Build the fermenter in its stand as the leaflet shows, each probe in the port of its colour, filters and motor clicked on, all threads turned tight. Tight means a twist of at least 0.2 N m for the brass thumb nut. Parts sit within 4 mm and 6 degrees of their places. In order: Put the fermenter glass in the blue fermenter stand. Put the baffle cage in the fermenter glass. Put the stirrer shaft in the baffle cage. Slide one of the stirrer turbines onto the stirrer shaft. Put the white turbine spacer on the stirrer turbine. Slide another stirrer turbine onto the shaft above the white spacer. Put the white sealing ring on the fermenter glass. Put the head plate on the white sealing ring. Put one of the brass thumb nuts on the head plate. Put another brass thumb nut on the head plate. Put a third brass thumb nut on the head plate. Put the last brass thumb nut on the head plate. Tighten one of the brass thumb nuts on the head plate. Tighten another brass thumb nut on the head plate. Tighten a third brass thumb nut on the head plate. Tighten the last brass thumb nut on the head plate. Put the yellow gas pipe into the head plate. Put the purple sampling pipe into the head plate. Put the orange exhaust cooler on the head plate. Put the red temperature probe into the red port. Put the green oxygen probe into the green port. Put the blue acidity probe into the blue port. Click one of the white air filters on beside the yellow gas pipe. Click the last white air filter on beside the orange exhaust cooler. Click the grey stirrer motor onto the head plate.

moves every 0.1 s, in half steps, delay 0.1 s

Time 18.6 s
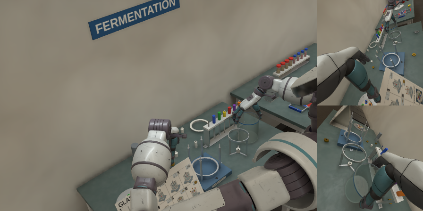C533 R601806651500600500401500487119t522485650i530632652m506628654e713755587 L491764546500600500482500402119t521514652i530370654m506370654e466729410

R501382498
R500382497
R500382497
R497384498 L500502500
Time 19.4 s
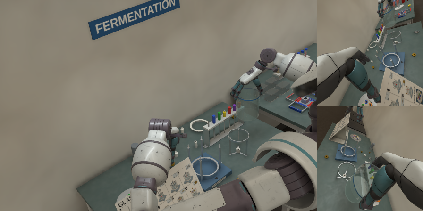C533 R598760647499600501401499486119t521484650i530631652m506627654e711741595 L491764546500600500482500402119t521514652i530370654m506370654e466729410

R445416447500492500500
R436430439500490500500
R427444431497488500500
R422456428497486500500
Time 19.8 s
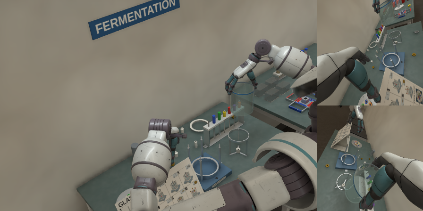C533 R585746636499600500402499480119t521484650i530631652m506627654e701739600 L491764546500600500482500402119t521514652i530370654m506370654e466729410

R419466425500486500500
R420472424500488500500
R418474422499488502500
R418476422499486502500
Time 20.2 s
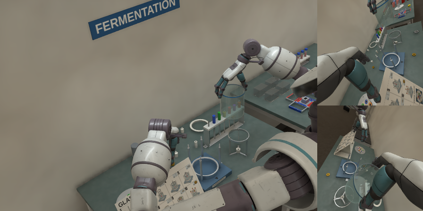C533 R569740620500600500404500471119t522484650i530631652m506627654e686741604 L491764546500600500482500402119t521514652i530370654m506370654e466729410

R418474422499486502500
R418474422499488502500
R418478422500488500500
R418482422500488500500t499515503
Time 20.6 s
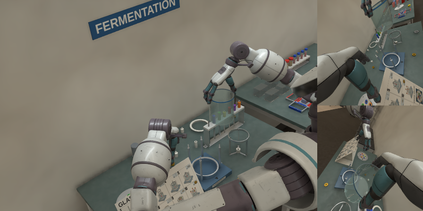C533 R552736604499600500407499462119t522484650i530631652m506627654e669741606 L491764546500600500482500402119t521514652i530370654m506370654e466729410

R420496424499486502500
R420512426499486502500
R429542435500490500500
R440564444e461532482
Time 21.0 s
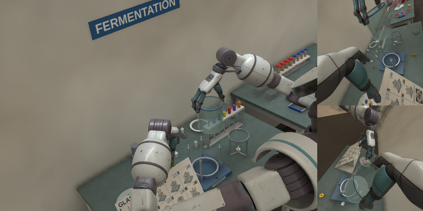C533 R536739589500600500411500454119t521484650i530631652m506627654e653744604 L491765545500600500482500402119t522514652i530370654m506370654e466729410

R459588458499498502500e489544479
R475600473
R489608489
R495610496
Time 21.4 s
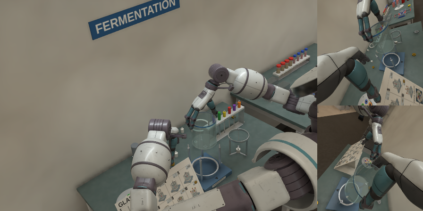C533 R529760583499600499412499453119t521484650i530631652m506627654e652754599 L491765546500600500482500402119t521514652i530370654m506370654e466729409

R500610497
R500608497
R500596500
R500582500
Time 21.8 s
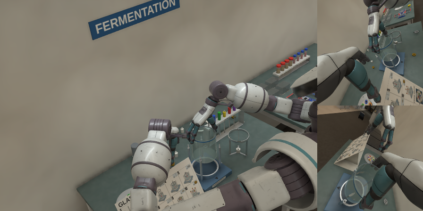C533 R529782583499600499412499453119t521484650i530631652m506627654e657763594 L491765546500600500482500402119t521514652i530370654m506370654e466729409

R501558498t500514503
R501538498
R503518500
R500504500
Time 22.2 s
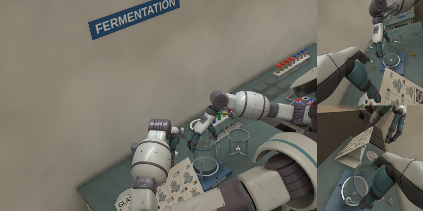C533 R529792583499600499412499453119t521484650i530631652m506627654e659767591 L491764546500600500482500402119t521514652i530370654m506370654e466729409

hold
hold
hold
R501498498501500498500
R500502497
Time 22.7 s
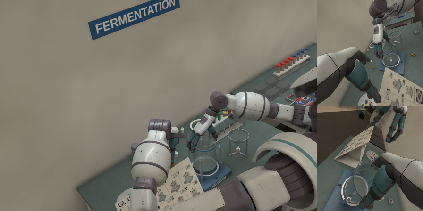C533 R529792583499600499412499453119t521484650i530631652m506627654e659767591 L491765546500600500482500402119t521514652i530370654m506370654e466729409

R498506496501500498500
R496506495501500498500t499513502
R498506493
R499504494501500498500
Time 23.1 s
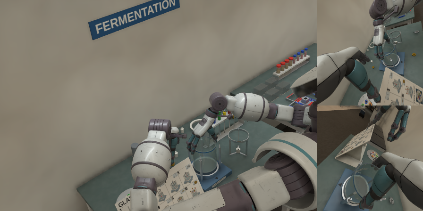C533 R528794582500600500412500453119t521485650i530632652m506627654e658768591 L491765546500600500482500402119t521514652i530370654m506370654e466729410

R500506497
R500506500
R500508500
R500508500
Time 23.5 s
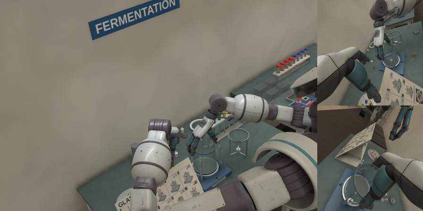C533 R528797582501600501412501453119t521484650i530631652m506627654e658768590 L491765546500600500482500402119t521514652i530370654m506370654e466729410

R500506500
R501506498
R501506498
R500506500
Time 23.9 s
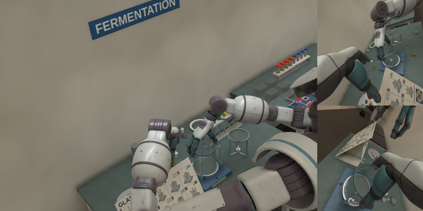C533 R528799582501600501412501453119t521484650i530631652m506627654e658769590 L491765546500600500482500402119t521514652i530370654m506370654e466729409

R500506500
R500506500
R501508498i499482505m500495501
R500506500
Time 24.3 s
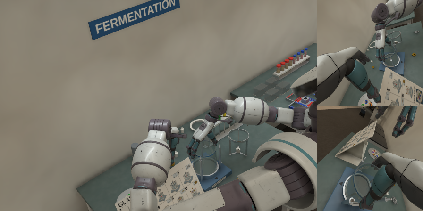C533 R528801582501600501411501453119t521484650i530632652m506627654e658770589 L491765546500600500482500402119t521514652i530370654m506370654e466729409

R500506500
R500506500
R501506498
R503508500
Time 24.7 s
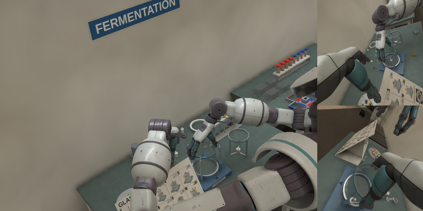C533 R528804582501600501411501453119t521484649i530632652m506627655e659771589 L491765546500600500482500402119t521514652i530370654m506370654e466729409

R503506500
R500496500
hold
hold
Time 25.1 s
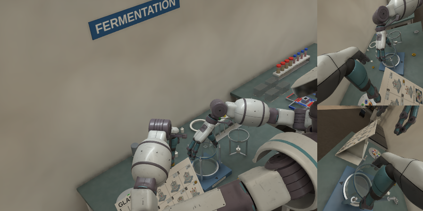C533 R528804582500600500411500453119t521484649i530632652m506627655e659771588 L491765545500600500482500402119t522514652i530370654m506370654e466729409

hold
R501496498
hold
R501500498t500511502i499483504
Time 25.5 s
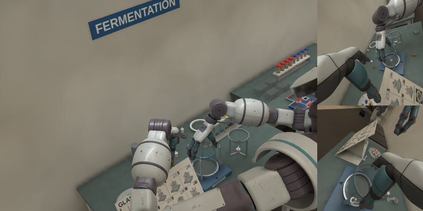C533 R528804582501600500412501453119t521484649i530632652m506627655e659771589 L491765545500600500482500402119t521514652i530370654m506370654e466729409

Rt500505501i500492502m500498500
Rt499500500i500501500m500501500
Rt500499500i500501500
Rt500499499i499500500m500501500
Ri500499500m500501500
Rt500499499i500501499m500502500
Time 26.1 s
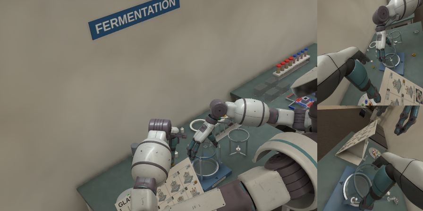C533 R528804582500600500412501453119t521481648i530635651m506628654e659771588 L491765545500600500482500402119t521514652i530370654m506370654e466729409

Rt501495497i500505496m500507498
Rt502489494i500509494m500513493
Rt500490494i500507495m500512492
Rt497496497
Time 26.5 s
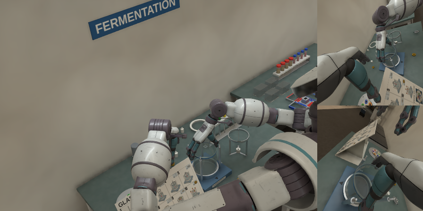C533 R528804582501600501412501453119t523473644i530641647m506638650e659771588 L491765545500600500482500402119t521514652i530370654m506370654e466729409

Rt499501500m500503498
Rt500502502
hold
Rt500501501
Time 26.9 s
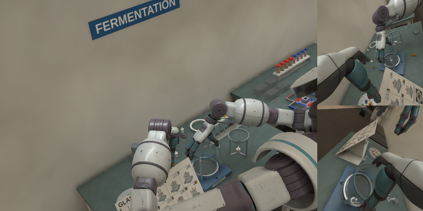C533 R528804582501600501412501453119t521472644i530643645m506643646e659771589 L491765545500600500482500402119t521514652i530370654m506370654e466729410

hold
hold
R500478500
R503456502t500502501i500500501m500499501
R513436510t500505503i500497503m500495503
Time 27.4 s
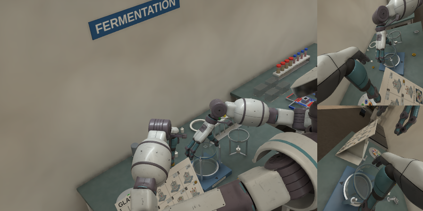C533 R528801582501600501412501453119t521473644i530643645m506643646e658770590 L491765545500600500482500402119t521514652i530370654m506370654e466729409

R530436520i500495503m500495503
R555454540t500501500i500498501m500499500
R580478556t500507502i500495502m500499500
R595494567t500499499i500499501m500499501
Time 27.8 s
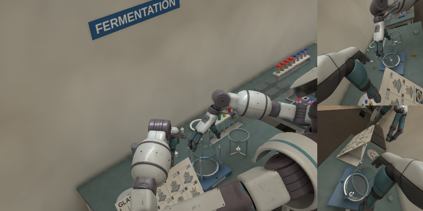C533 R536790587501600501412501453119t521477646i530639648m506639648e667765593 L491765545500600500482500402119t521514652i530370654m506370654e466729409

R596496569t500499499m500500501
R595496567500500500500t500506502i500494502m500496501
R593494566t500499500i500499500m500501500
R593496566t500505502i500495502m500497501
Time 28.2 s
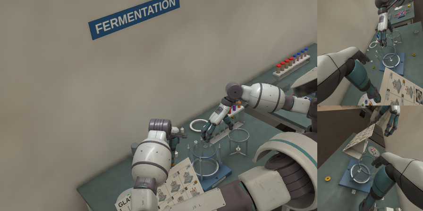C533 R556790601500600501412500453119t521482648i530635650m506637650e685760594 L491764546500600500482500402119t521514652i530370654m506370654e466729409

R593496566t501496499i500504499m500501500
R591506565t500503501i500499500m500499500
R585516560t500496499i500503499m500501500
R563538546m500501500
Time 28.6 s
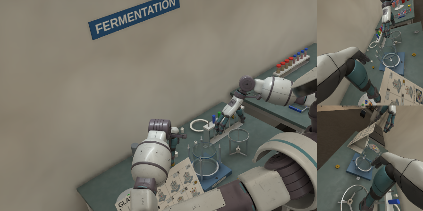C533 R574790615500600501411500453119t521482648i530635650m506637650e700755592 L491764545500600500482500402119t521514652i530370654m506370654e466729409

R538552529500500500500
R517552513
R505536504
R500520500
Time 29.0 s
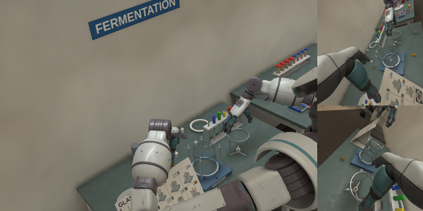C533 R582799620500600500412500453119t521478647i530637649m506638650e704757590 L491765545500600500482500402119t521514652i530370654m506370654e466729409

hold
hold
hold
R498514499
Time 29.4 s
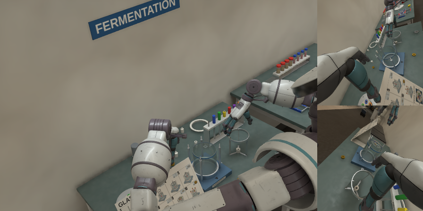C533 R582801620500600501412500453119t521478647i530637649m506638650e704757590 L491764545500600500482500402119t522514652i530370654m506370654e466729409

R498530499497502500500
R498544499
R500544500t500501501i500498501m500499501e501508496
R500536500t500505503i500495503m500495503e501504496
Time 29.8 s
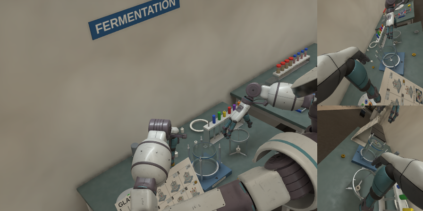C533 R582808619500600499411500454119t521478647i530637649m506638650e704760588 L491765545500600500482500402119t521514652i530370654m506370654e466729410

R500524500t500508505i500492505m500492505
R500512500t500510505i500495503m500495503
R501508498t501505502i500494502m500495501
Rt501505501i500495501m500495500
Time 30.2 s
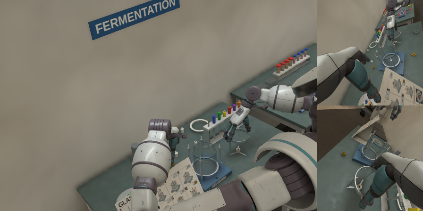C533 R582812619500600499411500454119t521487652i530629654m506631654e704760588 L491765545500600500482500402119t521514652i530370654m506370654e466729409

Rt500507502i500494502m500495501
Rt500520505i500487503m500491501
Rt500533505i499478504m500488501
Rt501537504i499474504m500487500
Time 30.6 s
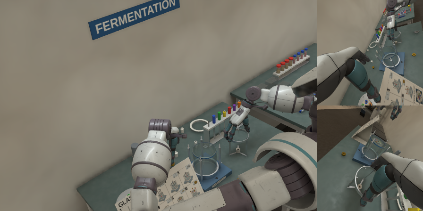C533 R582811619500600499411500454113t521492653i530625655m506624655e704760588 L491764545500600500482500402119t521514652i530370654m506370654e466728409

Rt501537503i499474503
Rm501487500
Rt502537503
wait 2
R500480500
R500458500
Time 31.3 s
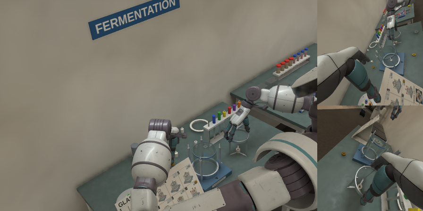C533 R582812619500600500411500454111t521492654i530624655m506623655e704760588 L491764545500600500482500402119t521514652i530370654m506370654e466729409

R499426502
R500406500
R498392499
R494390495
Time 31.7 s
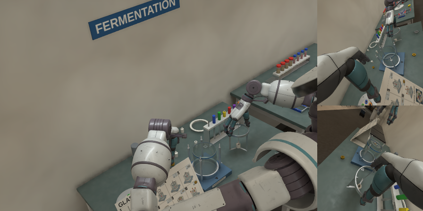C533 R582796620500600500411500454111t521492654i530624655m506623655e704754591 L491764546500600500482500402119t521514652i530370654m506370654e466728409

R487392490
R478396483
R465400476
R454406468500502500500
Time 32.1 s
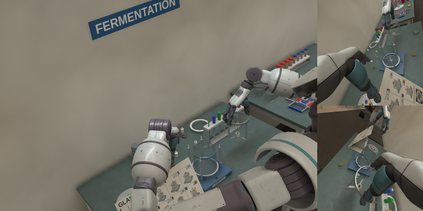C533 R578774617500600500411500454111t521492654i530624655m506623655e700749596 L491764546500600500482500402119t521514652i530370654m506370654e466728409

R442414461500504500500
R436424456t502536504
R428434450500502500500
R424442444500504500500
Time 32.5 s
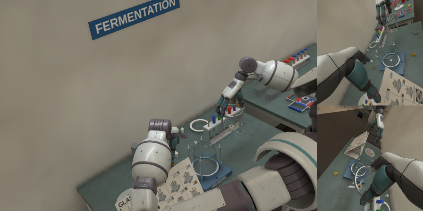C533 R567758609500600500410500456111t521492653i530624655m506623655e686747601 L491764545500600500482500402119t521514652i530370654m506370654e466728410

R418458442e422492516
R416474438499504502500e420498512
R413494439
R413510439500504500500
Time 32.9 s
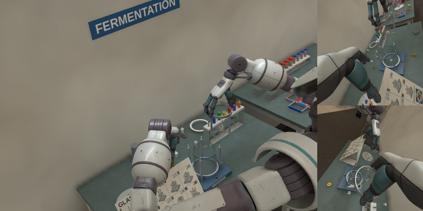C533 R550750597500600500409500459111t522492653i530624655m506623655e670746603 L491765545500600500482500402119t521514652i530370654m506370654e466729410

R415520440
R421528442500504503500
R435538453
R456542469
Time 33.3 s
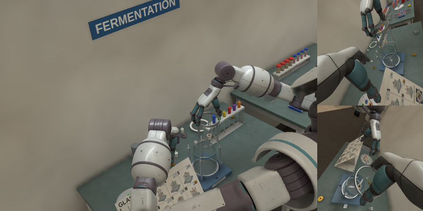C533 R533755585500600500408500461111t522492654i530624655m506623655e655750601 L491765545500600500482500402119t521514652i530370654m506370654e466729410

R478540483
R492530494
R500516500500500500500
hold
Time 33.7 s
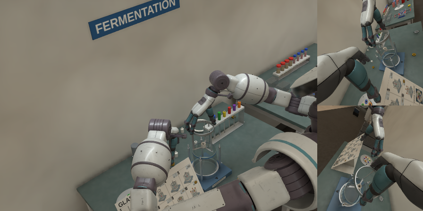C533 R528762582500600500408500461111t522492654i530624655m506623655e654754599 L491764546500600500482500402119t522514652i530370654m506370654e466729410

hold
hold
R501500498
R503504500502500501500t502536504i497475504m501488501
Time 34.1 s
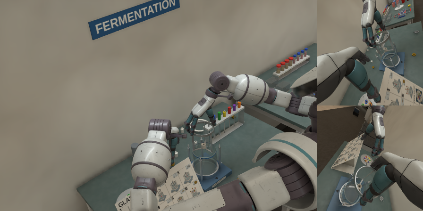C533 R528763582500600500408500461111t522492654i530624655m506623655e654754599 L491764545500600500482500402119t521514652i530370654m506370654e466729409

R504508501
R504510501502500501500
R502510501
R500510500
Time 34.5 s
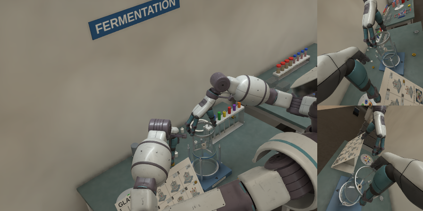C533 R529765582499600501408500461112t523492654i530624655m505623655e655755599 L491764546500600500482500402119t521514652i530370654m506370654e466729409

R500510500
R500510500
R500510500
R501510498
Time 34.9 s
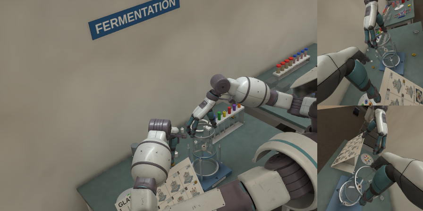C533 R529767582499600501408500461112t523492654i529624655m505623655e656756598 L491765545500600500482500402119t521514652i530370654m506370654e466729409

R501508498t500536503
hold
hold
hold
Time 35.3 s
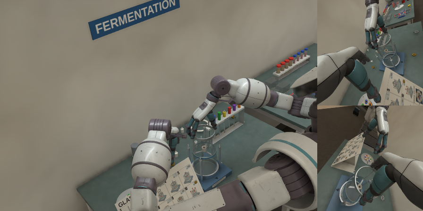C533 R529769582499600501408500461111t522492654i529624655m505623655e656757598 L491764546500600500482500402119t521514652i530370654m506370654e466729409

R500520500
R500542500
R502562501
R500568503
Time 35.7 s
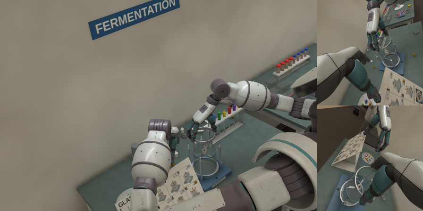C533 R529776582499600501408500461111t522492654i529625655m505623655e658760596 L491765545500600500482500402119t521514652i530370654m506370654e466729409

R500574500t499535503i499474503
R500572500503500500500
R500558500
R500544500
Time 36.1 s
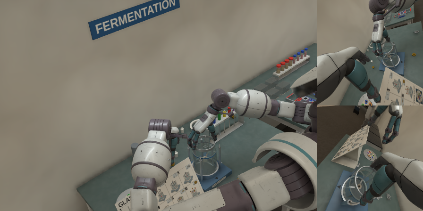C533 R529791582500600502408500461111t521491653i530624655m506623655e660765593 L491764546500600500482500402119t521514652i530370654m506370654e466729409

R500532500
R500522500
R500512500
hold
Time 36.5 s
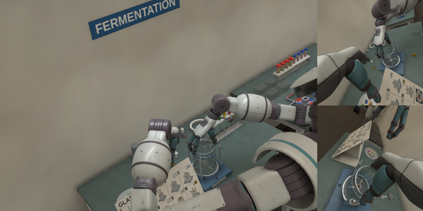C533 R529796582500600502408500461111t521491653i530624655m506623655e661767591 L491764545500600500482500402119t521514652i530370654m506370654e466729409

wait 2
Rt500518503i499488502m501494500
Rt501500500i500499500m500499500
Rt500499500i500501500m500501500
hold
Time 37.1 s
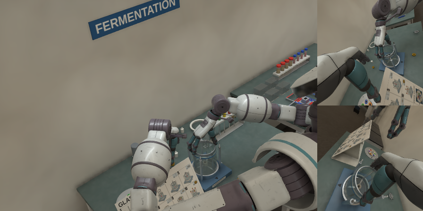C533 R529796582500600502408500461115t522489653i530625655m506623655e661767591 L491764545500600500482500402119t521514652i530370654m506370654e466729409

R500500500t499501500i500501500m500501500
Rt500499500i500502500m500503500
Rt500495498i500506498m500507499
Rt500494497i500506497m500508498
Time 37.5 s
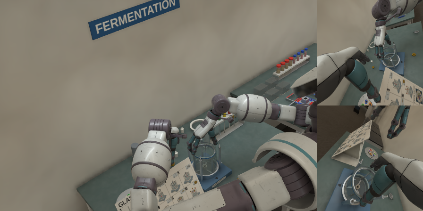C533 R529796582500600502408500461119t521487652i530627654m506627655e661767591 L491765545500600500482500402119t521514652i530370654m506370654e466729410

Rt500496498
hold
Rt500499500
hold
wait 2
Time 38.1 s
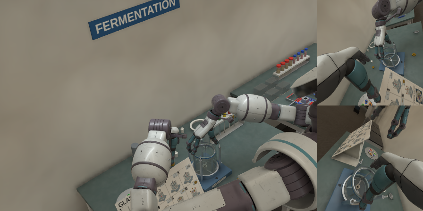C533 R529796582500600502408500461119t522483650i530628654m505633653e661767591 L491764545500600500482500402119t521514652i530370654m506370654e466729409

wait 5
R500484500
R500472500
R500468500
R500476500
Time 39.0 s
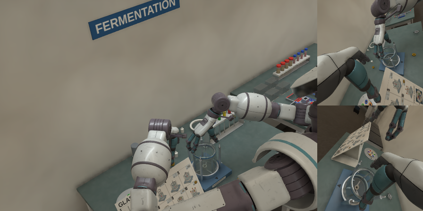C533 R529792582499600502408500461119t522483650i530628654m505633653e661766592 L491764545500600500482500402119t521514652i530370654m506370654e466729409

hold
hold
R500500500
hold
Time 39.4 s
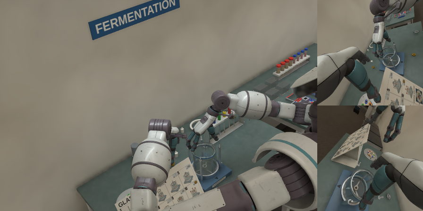C533 R529790582500600502408500461119t522483650i530628654m505633653e660765593 L491765545500600500482500402119t521514652i530370654m506370654e466729409

hold
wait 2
Ri499505498m500499500
Rt500501500i497504498m500482500
Rt500502501i495503498m501443483
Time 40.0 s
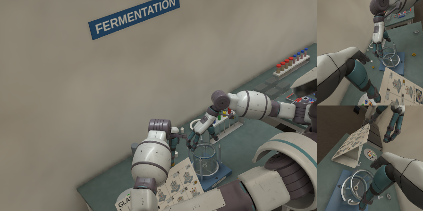C533 R529790582500600502408500461119t522483650i529628654m506628653e660765593 L491764545500600500482500402119t521514652i530370654m506370654e466729409

Rt500503502i494502499m502429455
Ri495503498m503448448
hold
Rm501495486
